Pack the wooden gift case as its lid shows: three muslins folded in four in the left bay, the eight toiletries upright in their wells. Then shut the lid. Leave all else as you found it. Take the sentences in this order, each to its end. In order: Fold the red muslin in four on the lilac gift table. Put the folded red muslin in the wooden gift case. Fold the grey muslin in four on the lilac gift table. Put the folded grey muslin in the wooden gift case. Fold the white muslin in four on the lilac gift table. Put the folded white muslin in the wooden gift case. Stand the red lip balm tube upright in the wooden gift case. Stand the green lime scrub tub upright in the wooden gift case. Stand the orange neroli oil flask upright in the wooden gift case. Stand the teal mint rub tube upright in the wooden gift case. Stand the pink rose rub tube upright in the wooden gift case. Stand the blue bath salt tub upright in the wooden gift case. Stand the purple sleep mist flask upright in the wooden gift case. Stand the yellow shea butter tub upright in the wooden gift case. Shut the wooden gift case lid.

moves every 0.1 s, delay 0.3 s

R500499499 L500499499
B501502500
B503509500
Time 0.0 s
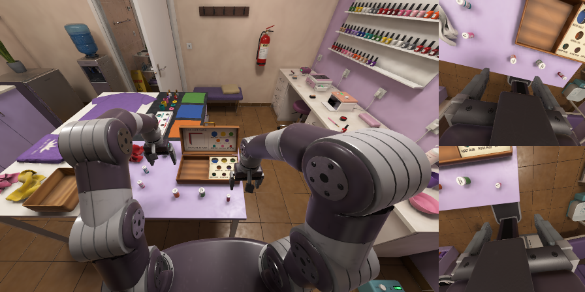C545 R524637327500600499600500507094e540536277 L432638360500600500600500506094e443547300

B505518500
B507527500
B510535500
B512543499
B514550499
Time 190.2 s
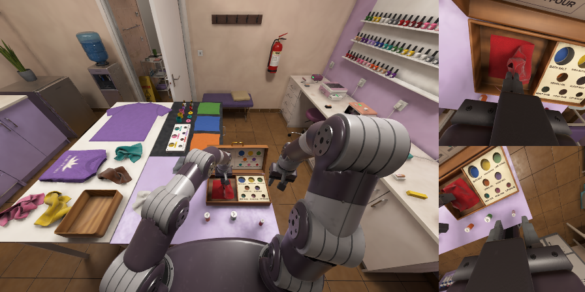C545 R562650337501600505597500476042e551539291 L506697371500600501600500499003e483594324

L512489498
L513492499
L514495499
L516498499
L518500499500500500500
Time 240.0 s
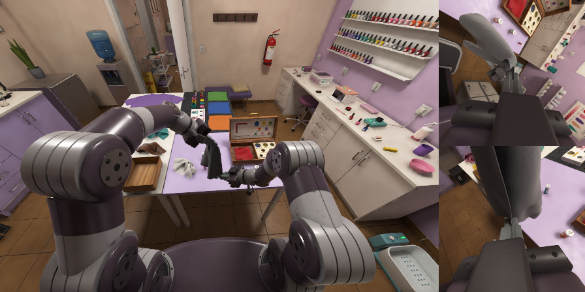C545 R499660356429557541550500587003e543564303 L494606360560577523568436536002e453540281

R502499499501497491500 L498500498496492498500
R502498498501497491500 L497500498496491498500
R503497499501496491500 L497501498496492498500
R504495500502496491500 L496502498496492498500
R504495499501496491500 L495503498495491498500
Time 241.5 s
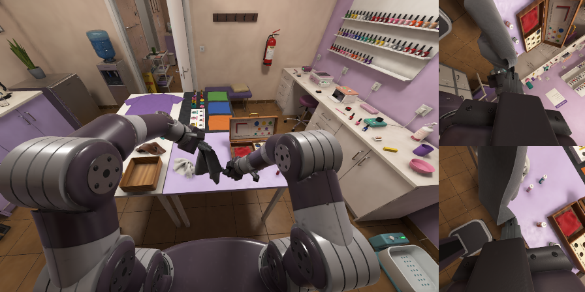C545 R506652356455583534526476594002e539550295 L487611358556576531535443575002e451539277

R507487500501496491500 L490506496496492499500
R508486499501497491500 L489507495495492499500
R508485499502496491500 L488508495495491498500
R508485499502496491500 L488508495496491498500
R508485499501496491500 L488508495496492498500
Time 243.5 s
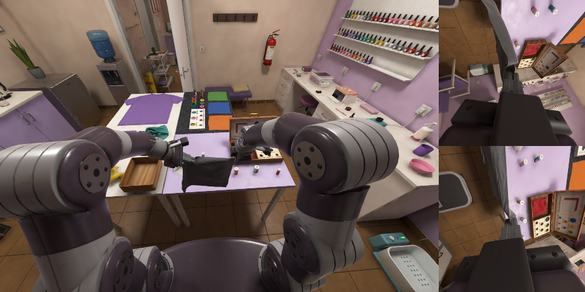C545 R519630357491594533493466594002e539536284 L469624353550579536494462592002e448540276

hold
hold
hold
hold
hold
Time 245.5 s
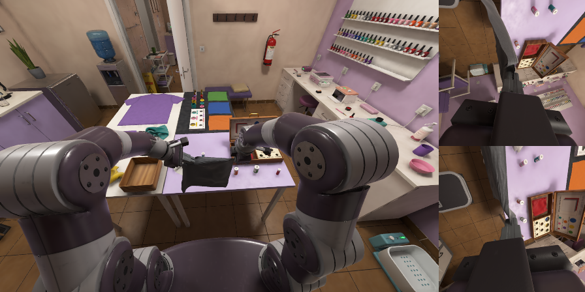C545 R519630357491594533493466594002e539536284 L469624353550579536494462592002e448540276

R500498498
R498495498 L502503498499499499500
R495491498501500500500 L505507497498497497500
R490484498 L509514497497495494500
R486478498501501499500 L512519497496494492500
R485477498501501499500 L514521497496493491500
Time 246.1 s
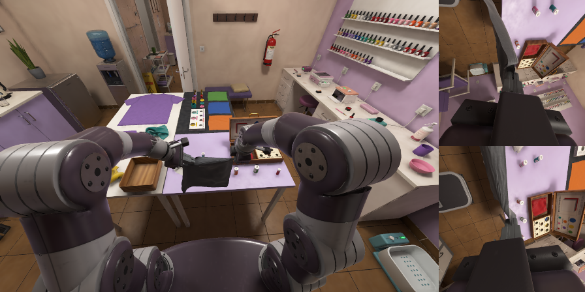C545 R518628357491594534493465594002e539536282 L470626353551578536491464593002e447540277

R485478497501500499500 L514521497496493491500
R486478498502500499500 L513519497496493490500
R487480498 L512517497495493490500
R489482498501500499500 L510515497495493490500
R490484498502500499500 L510514497496493490500
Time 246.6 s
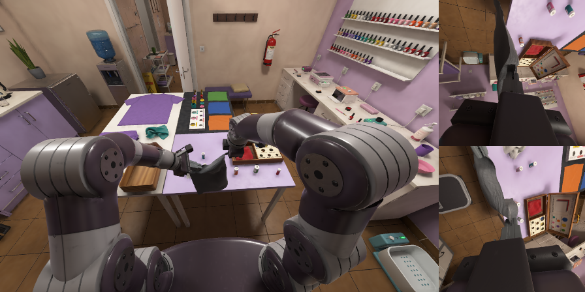C545 R509616356494593537493463593002e538535278 L478638352560571537472476593002e447545285

R492486498 L508511498496493491500
R493487498502501500500 L507509498495493491500
R495490498502501499500 L506507498495492491500
R496492499 L505505499496493491510
R498495499501500499500 L503503499496495492507
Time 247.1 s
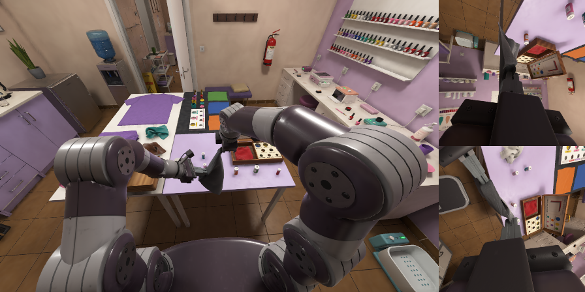C545 R504608355496592540494460592002e538534275 L483645352568562539457491590002e447551292

L501500499497496494510
R500499499
hold
hold
L501499498500500500514
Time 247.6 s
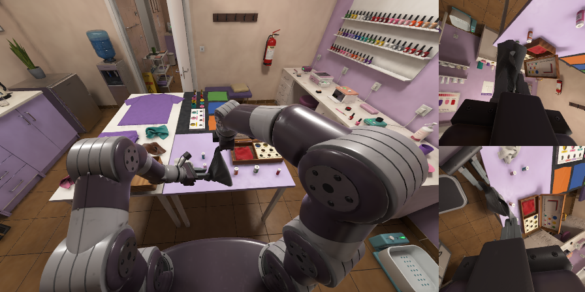C545 R503607356497591540493459591002e538534275 L484646352571557541450500586022e446553294

hold
L500499499500500500507
L499500499
L498500498
L495501496
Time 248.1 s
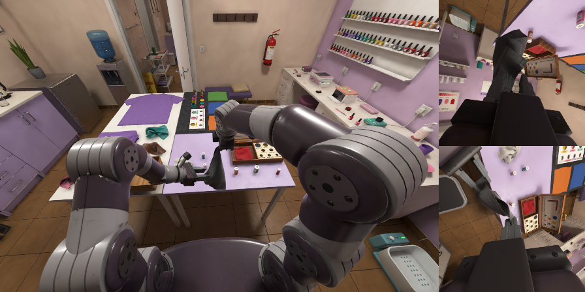C545 R503607356497591540493459591002e538534275 L483646352571557541450500586043e446553294

L492503493
L488504491
L484505490500500500503
L483506489
L483507489
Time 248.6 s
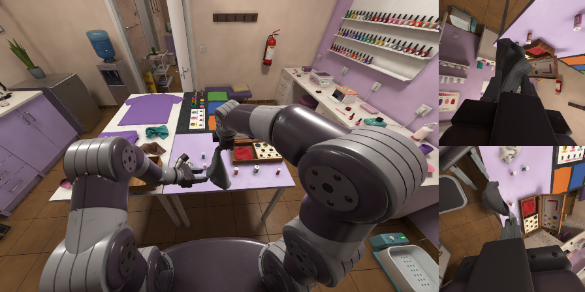C545 R503607356497591540493459591002e538534275 L479648349571557541450500586043e444554294

L487505490
L491503493
hold
hold
L501500499
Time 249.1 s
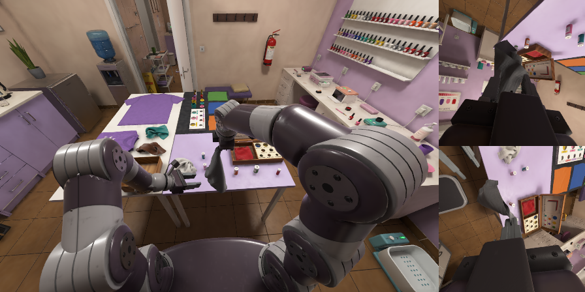C545 R504607356497591540493459591002e538534275 L471651344571557541450500586046e439555294

hold
L500499499
hold
hold
hold
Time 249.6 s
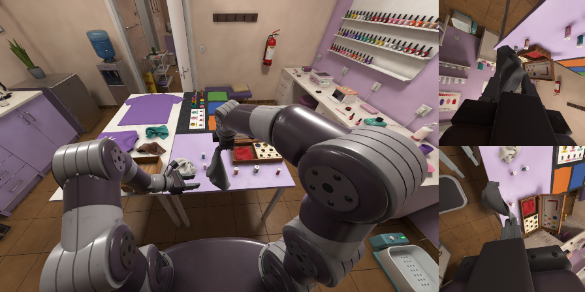C545 R503607356497591540493459591002e538534275 L471651344571557541450500586046e438555294

hold
hold
hold
hold
hold
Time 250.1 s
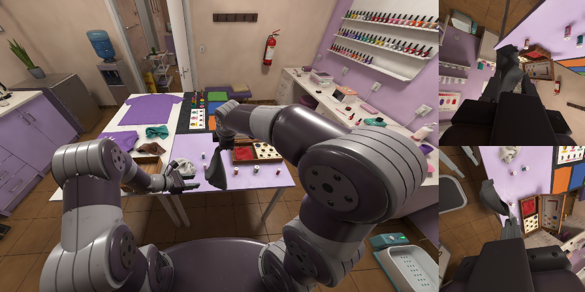C545 R503607356497591540493459591002e538534275 L471651344571557541450500586046e438555294

hold
hold
hold
hold
hold
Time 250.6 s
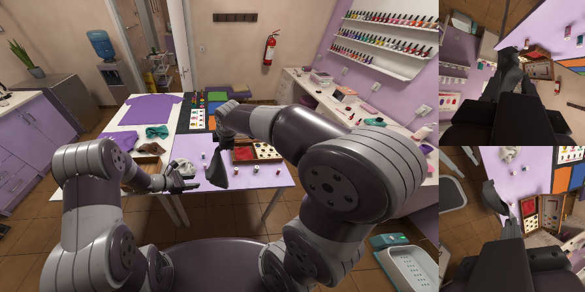C545 R503607356497591540493459591002e538534275 L471651344571557541450500586046e438555294

hold
hold
hold
hold
hold
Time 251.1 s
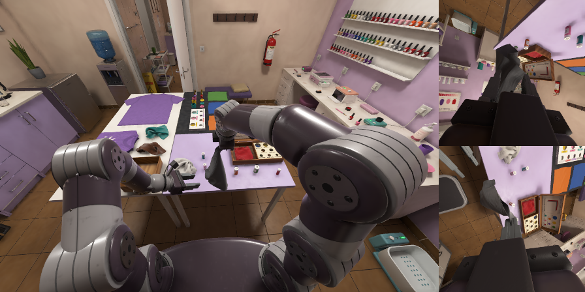C545 R503607356497591540493459591002e538534275 L471651344571557541450500586046e438555294

hold
hold
hold
hold
hold
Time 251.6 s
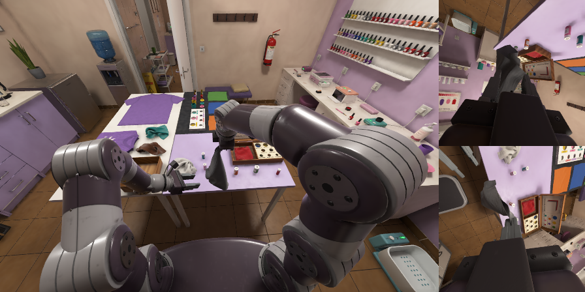C545 R503607356497591540493459591002e538534275 L471651344571557541450500586046e438555294

hold
hold
hold
hold
R500500500501498500500
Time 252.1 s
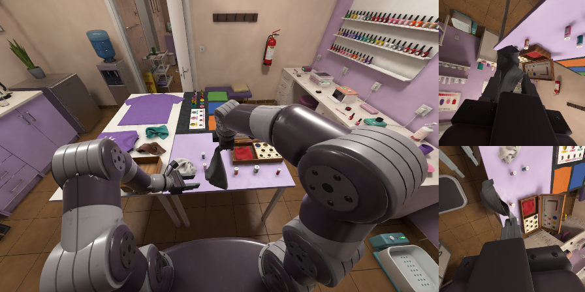C545 R503607356497591540493459591002e538534275 L471651344571557541450500586046e438555294

R500500500501496500500 L501500498
R500500501500492500500
R500501502500489500500 L501500497
R499501503501487500500 L501500497500501500500
R499501503501486500500 L501500497
R499502502501486500500 L501500497
R499502502501486499500 L501500496
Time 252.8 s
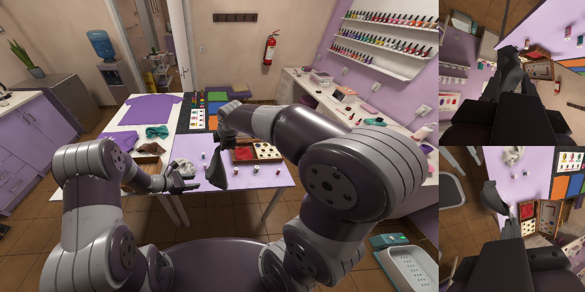C545 R503607357491591540481459589002e538534276 L471652344571557541450501586046e438556294

R499501502501486499500 L501500496501501500500
R499501503501487500500 L501500497
R498502503501487500500 L501500497
R499502502501486500500 L501500497
R499502502501486500500 L501500497500501500500
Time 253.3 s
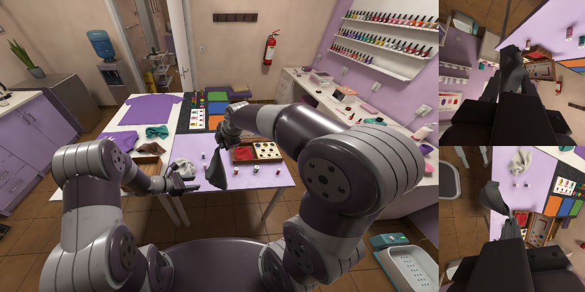C545 R502609359480591538456458579002e538535278 L472652342572557540451500587046e438556294

R499502502500486500500 L501500496
R499502502500486499500 L501500496
R499501502501486499500 L501500496500501501500
R500502501501486500500 L502500496
R500502501501487500500
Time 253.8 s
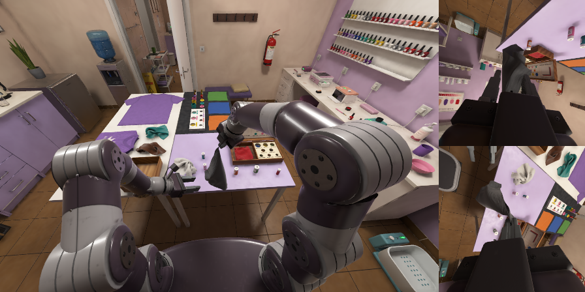C545 R501610361472590532436457564002e538536281 L472653341572557540452500588046e438556293

R499501502501487500500 L501500497
R499501502501486500500 L501500496500501500500
R499502502501486500500 L501500496
R499502501500486499500 L501500496
R499501501500487499500 L501500497
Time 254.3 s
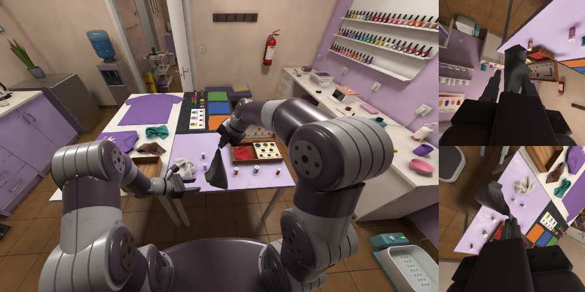C545 R500611363465590526423457547002e538537286 L472653340572558539453500588046e438556293

R500502501501488500500 L501500497500501500500
R500501500501491500500 L501500497
R500500500500494500500
R500500499500497500500
R501499499
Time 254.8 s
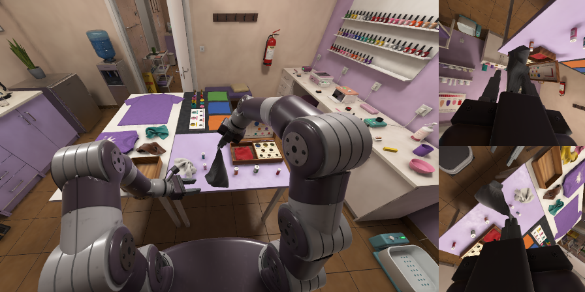C545 R499613364460590517413457525002e538539291 L473654338573558538454500589046e438556293

hold
hold
hold
hold
hold
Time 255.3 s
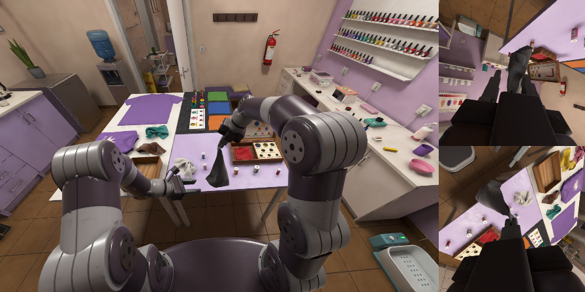C545 R499613364460590516413457523002e538539292 L473654338573558538454500589046e438556293

hold
hold
L501500502
L503501506500501500503
L505503512
R500500499 L507505517500502500500
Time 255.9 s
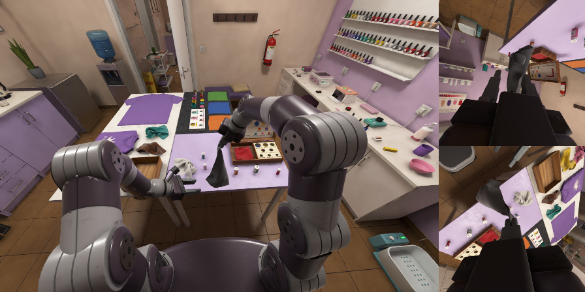C545 R499613364460590516413457523002e538539292 L473654340573558538454500589046e438556294

L510506517
L511507515501502500500
L512507512501502500500
L513508510500502500500
L514509507500503500500
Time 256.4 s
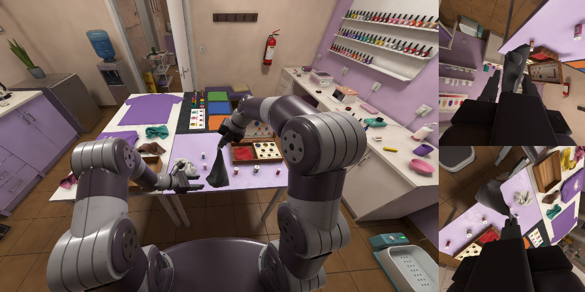C545 R499613364460590516413457523002e538539292 L477657347574557535458500591049e440561300

L515510506501504500500
L516511504501504500500
L515510503500504500500
L512508501500503500500
L508505500500502500500
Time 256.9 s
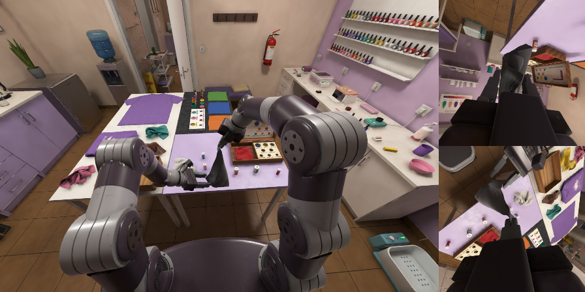C545 R499613364460590516413457523002e538539292 L486664352577557529464500593049e444567307

hold
L501499499
hold
hold
hold
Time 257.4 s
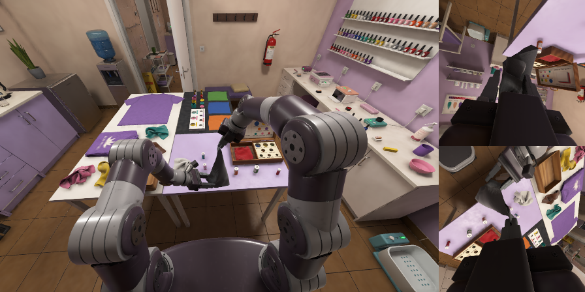C545 R499613364460590516413457523002e538539292 L489666353577557527467500594049e446569310

hold
hold
hold
hold
hold
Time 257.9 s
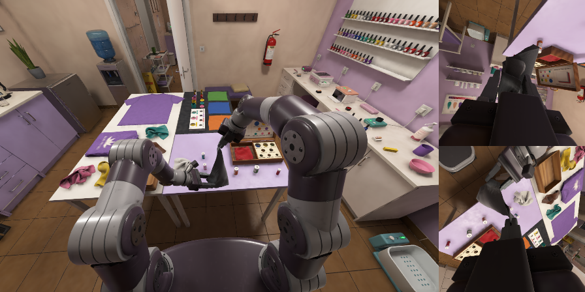C545 R499613364460590516413457523002e538539292 L489666353577557527467500594049e446569310

L500499499501500500496
hold
L500500499500500500490
hold
L500499499
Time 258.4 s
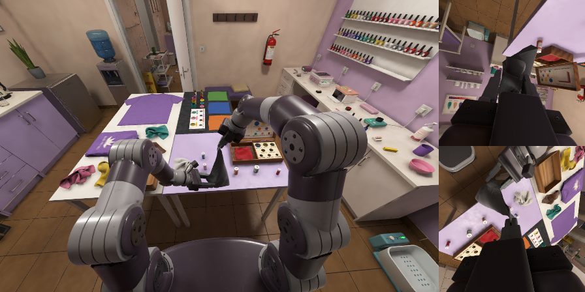C545 R499613364460590516413457523002e538539292 L489666353577557527467499594036e446569310

hold
L500499499500500500490
hold
hold
hold
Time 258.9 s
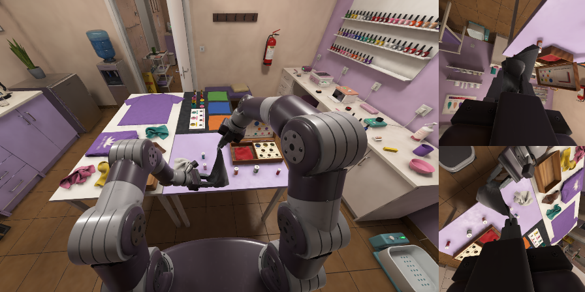C545 R499613364460590516413457523002e538539292 L489666353577557527467500594026e446569310

L501499499500500500490
hold
hold
hold
L500499499500500500492
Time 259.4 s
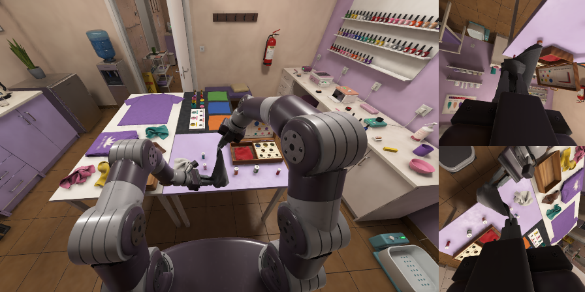C545 R499613364460590516413457523002e538539292 L489666353577557527467500594016e446569310

hold
hold
hold
hold
hold
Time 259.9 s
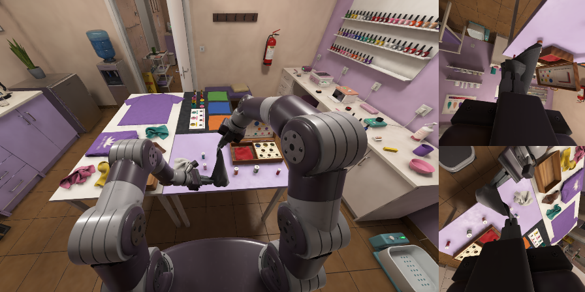C545 R499613364460590516413457523002e538539292 L489666353577557527467500594006e446569310

hold
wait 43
R500499499500501500500 L500499498501500501495
R500499499500503500500 L499500499501500502500
R501499499500506500500 L499499499501501504500
R502500499499509500500 L498498499502501507500
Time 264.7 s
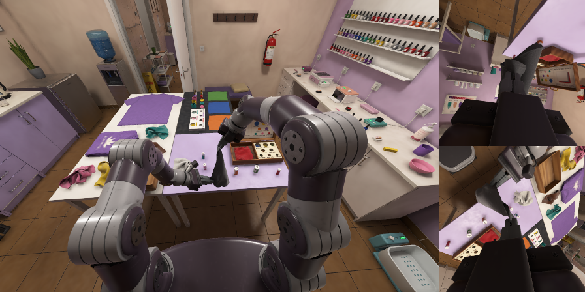C545 R499613364460590516413457524002e538539292 L489666353577558527467499594005e446569310

R502500499498511500500 L497498499502501509500
R503501498499512501500 L496497499502501509500
R504501498499512501500 L496496499502501508500
R504502498498512500500 L495494499502501508500
R504503498498513500500 L494493499502501509500
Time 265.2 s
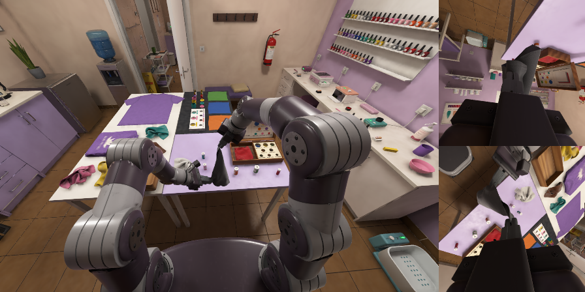C545 R500613364462591520418458538002e538538289 L488665353571565528469493595002e448565306

R504503497499513500500 L493492499502501509500
R505503497499512500500 L493491499502501509500
R506504497499512500500 L492490498502501509500
R507504497499512500500 L491488499502501509500
R507505496498512500500 L491487500502501509500
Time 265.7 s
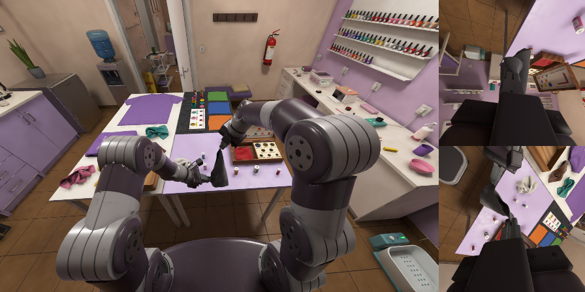C545 R503616363468591526431459559002e538537287 L484661353559575530472484595002e450558301

R508505496498512500500 L490487499502501509500
R508506496499512500500 L489486499502502508500
R509506496499512500500 L489485499502502508500
R509507495498512500500 L488484499502501509500
R509507495498513501500 L488483499502501509500
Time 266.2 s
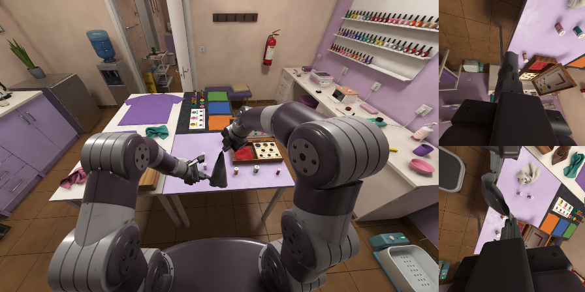C545 R507619362474592531446460574002e538537285 L479654353546583532478476595002e451550294

R510507495499512500500 L488482499502501509500
R510507495499512500500 L487481499502501509500
R510508494498512500500 L486481499502501508500
R511509494498512500500 L486480499502501508500
R511509494499512500500 L485479499502501509500
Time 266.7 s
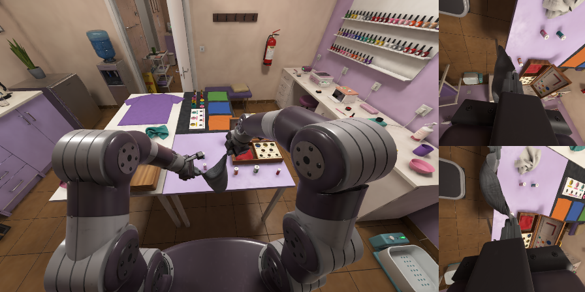C545 R512623360481593533465462586002e539536283 L472645353533588534484469594002e451543287

R511508494499512500500 L485479498502501509500
R511508494499512500500 L486480498502501509500
R509507494499510500500 L488483499502501507500
R506505496499507500500 L491487499501500505500
R504503497499504500500 L495492499500500503500
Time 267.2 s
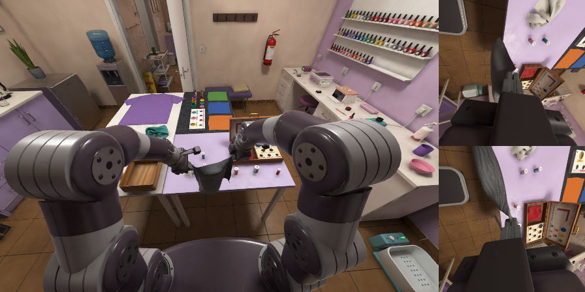C545 R517628358488593534484465592002e539536283 L464635353521591537490464593002e451537278

hold
hold
hold
hold
hold
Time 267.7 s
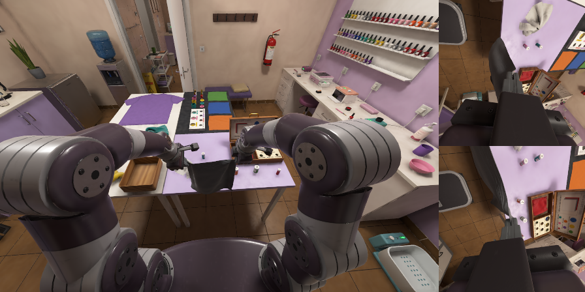C545 R520630357491594533493466594002e539537283 L461630353515591538493463593002e451536275

hold
R500499499
hold
hold
hold
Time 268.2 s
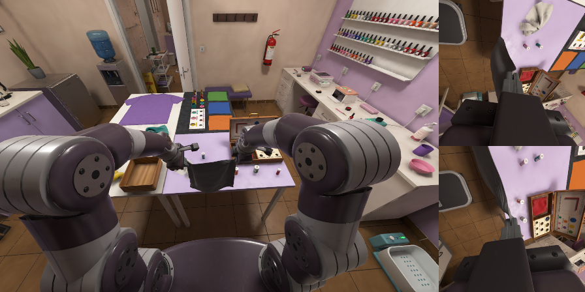C545 R520630357491594533493466594002e539537283 L461630353515591538493463593002e451536275

hold
hold
hold
hold
hold
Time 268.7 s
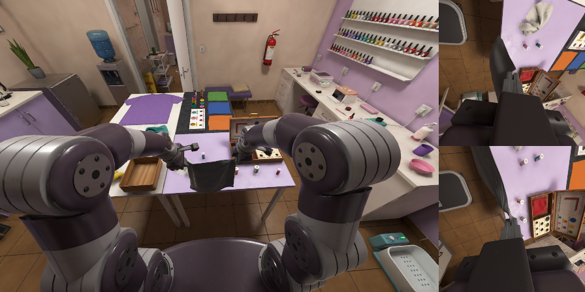C545 R520630357491594533493466594002e539537283 L461630353515591538493463593002e451536275

R500502499e500502500 L500502499e500503499
R500508499e500507500 L500508499e500509499
R500514499e500514500 L500513499e500514499
R500518499e500517500 L500518499e500517500
R500522499e500518502 L500523499e500519503
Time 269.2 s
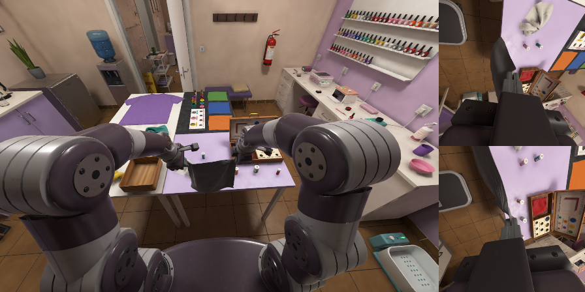C545 R520630357491594533493466594002e539537284 L461631353515591538493463593002e451537275

R500521499e500518502 L500521499501500500500e500518502
R500517499e500517500 L500517499e500517499
R500514499e501517499 L500515498e500517499
R500517498e500517500 L500516498e500517500
R501516498e500517499 L500515499e500517500
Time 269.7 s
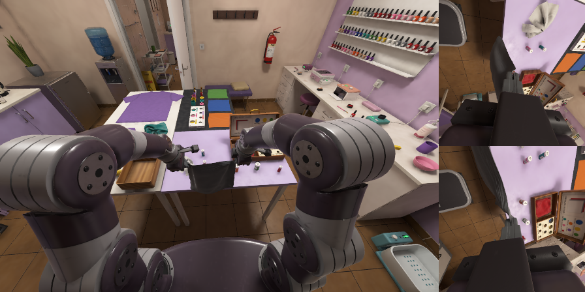C545 R520632357491594533493466594002e539538284 L461632353515591538493462592002e451538276

R501515499e501517499 L500515499e500517500
R500516499e500517500 L500516499e500517500
R500517499e500517500 L500517499e500518500
R500516499e500517500 L500517499e500518500
R500516499e500517500 L500516499e500517500
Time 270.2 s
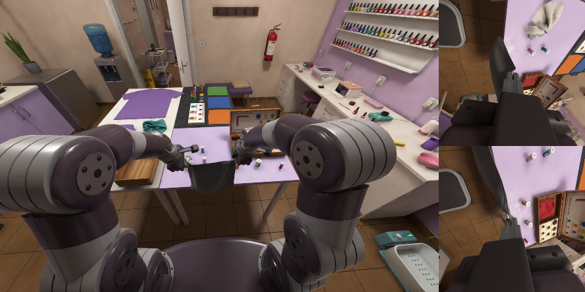C545 R520632357491594533493466594002e539538284 L461632353515591539493462592002e451538276

R500516499e500517500 L500515499e500517500
R500515499e500517499 L500515499e500517499
R500516499e500517499 L500516499e500517500
R500517499e500517500 L501517499e500517500
R500516499e500517500 L501516499e500517500
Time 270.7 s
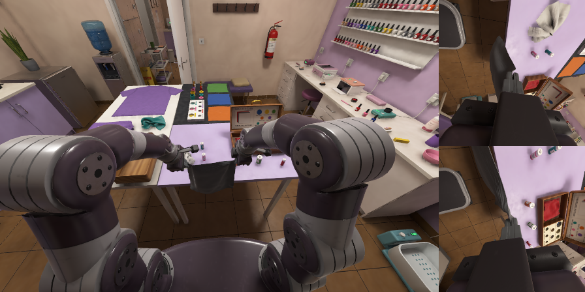C545 R520632357491594533493466594002e539538284 L461632353515591538493462592002e451538276

R500515499e500517499 L500515499e500517499
R500516499e500517499 L500516498e500518500
R500516499e500517499 L500516498e500517499
R500512499e501516497 L500512499e500517498
R500506499e501511496 L500506499e500512497
